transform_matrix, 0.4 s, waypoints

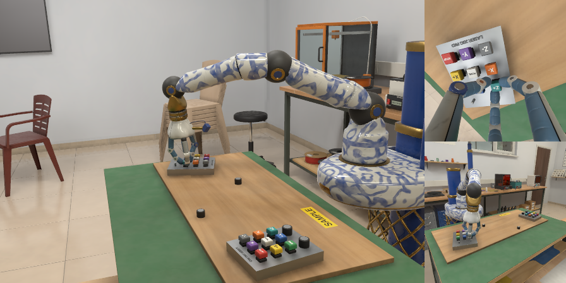R 621 -188 57, -12 -7 -99, 88 45 -14, 17, tips 0 -17 146, 14 8 145, -14 8 146. Base. Camera 892 1092 462, -27 -93 -25, -96 28 -4
matrix: -0.453 0.884 -0.115 0.621 0.892 0.447 -0.073 -0.188 -0.013 -0.136 -0.991 0.057; gripper: 0.017; thumb: 0.000 -0.017 0.146; index: 0.014 0.008 0.145; middle: -0.014 0.008 0.146
base: 0.000 0.000 0.000

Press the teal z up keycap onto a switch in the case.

matrix: -0.452 0.891 -0.044 0.620 0.892 0.451 -0.032 -0.188 -0.009 -0.053 -0.999 0.061; gripper: 0.002; thumb: 0.000 -0.007 0.142; index: 0.006 0.002 0.141; middle: -0.004 0.002 0.141
